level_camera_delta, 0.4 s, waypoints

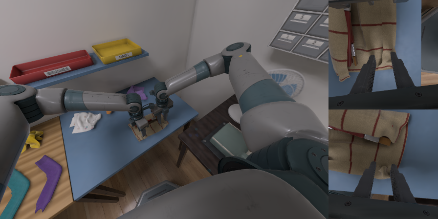R -12 610 426, 0 100 2, 82 -1 57, 32. L -136 608 338, 0 100 0, 62 0 -79, 34. Base. Head -23 49. Camera 650, 0 76 65, 100 0 0

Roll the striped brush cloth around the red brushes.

R500524500500500500500 L501524499500508500500 B500500500
